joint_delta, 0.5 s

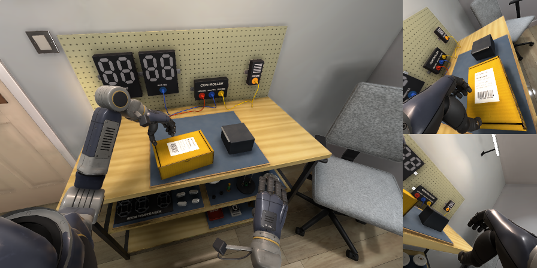R joints 52 40 -133 119 -67 -90 91, 430 -68 92, 85 -2 -53, 53 -1 85, 60, tips 15 9 125, 21 84 125, 4 84 125, -13 85 122, -28 87 109. L joints 50 54 -35 93 56 -100 -18, 520 305 137, 0 -1 -100, -88 47 -1, 60, tips 15 -10 124, 21 -85 125, 4 -84 125, -13 -85 122, -27 -87 109. Torso joints 492. Base. Head 17 41. Camera 114 26 562, 72 23 -65, 30 -95 0

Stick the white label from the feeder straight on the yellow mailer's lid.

R500500501499500500500499t500500500i500500500m500500500r500500500l500500500 L614448536593432454568500t500500500i500500500m500500500r500500500l500501500 B500500500
